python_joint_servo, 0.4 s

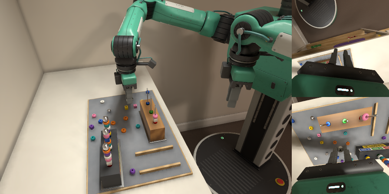R joints 110 37 -111 92 -75 80 -110, 634 -202 142, 1 0 -100, 31 95 0, 20. L joints 108 36 -85 118 109 -96 39, 454 103 241, 1 -1 -100, 71 71 0, 20. Torso joints 518. Camera 906 372 587, -42 -70 -57, -84 53 -3
right.servo_j([1.926, 0.644, -1.943, 1.614, -1.307, 1.402, -1.924])
right.gripper.move(0.020)
left.servo_j([1.886, 0.626, -1.491, 2.060, 1.910, -1.672, 0.675])
left.gripper.move(0.020)
torso.move(0.518)

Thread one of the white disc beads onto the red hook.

right.servo_j([1.996, 0.501, -1.866, 1.665, -1.218, 1.453, -1.733])
right.gripper.move(0.015)
left.servo_j([1.886, 0.626, -1.491, 2.060, 1.909, -1.671, 0.676])
